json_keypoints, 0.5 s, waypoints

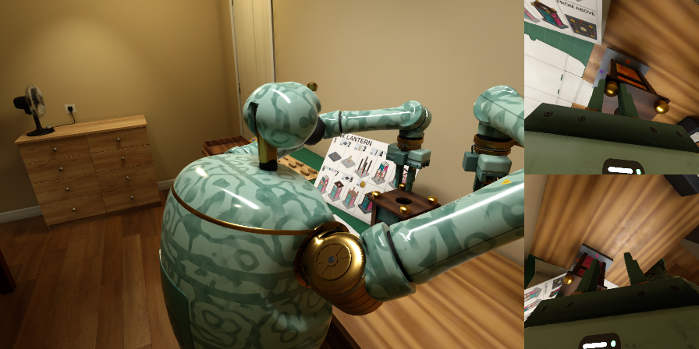R 513 -215 293, 0 0 -100, -78 -63 0, 44. L 592 35 221, -2 1 -100, 9 -100 -1, 24. Base. Camera -216 -538 660, 45 81 -39, 86 -51 -6
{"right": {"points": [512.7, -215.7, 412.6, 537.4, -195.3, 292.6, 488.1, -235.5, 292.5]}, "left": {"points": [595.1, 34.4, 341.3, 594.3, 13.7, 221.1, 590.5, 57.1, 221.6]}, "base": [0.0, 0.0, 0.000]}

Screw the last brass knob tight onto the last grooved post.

{"right": {"points": [512.9, -215.7, 412.4, 537.5, -195.3, 292.4, 488.2, -235.5, 292.3]}, "left": {"points": [594.2, 29.7, 341.6, 578.8, 21.6, 221.7, 605.2, 42.7, 221.6]}, "base": [0.2, -0.2, 0.000]}
